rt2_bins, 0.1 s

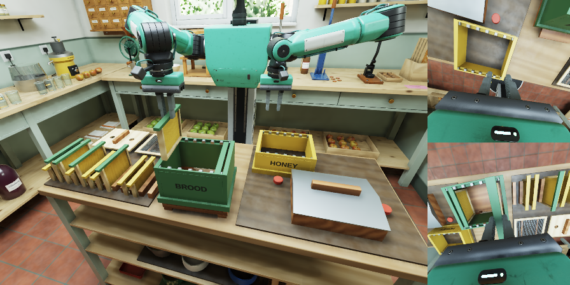R 741 -89 327, 0 0 -100, 7 -100 0, 17. L 464 213 261, 0 0 -100, 8 -100 0, 30. Camera 1273 218 587, -81 -25 -52, -28 96 -4

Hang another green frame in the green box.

0 128 128 123 128 128 128 255 128 128 128 128 128 128 186
